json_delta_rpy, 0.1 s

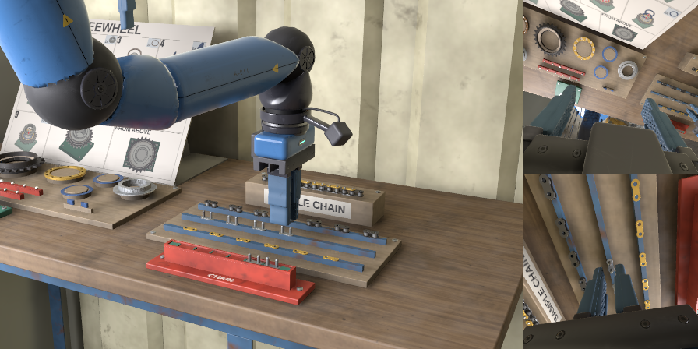R 486 -420 49, 0 0 -100, -98 19 0, 16. L 616 -67 294, 0 0 -100, 0 -100 0, 94. Base. Camera -433 -676 420, 91 29 -31, 30 -95 0

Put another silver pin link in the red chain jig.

{"right": {"position": {"x": 0.1, "y": 0.0, "z": -3.1}, "rotation": {"roll": -0.1, "pitch": 0.1, "yaw": 0.2}}}
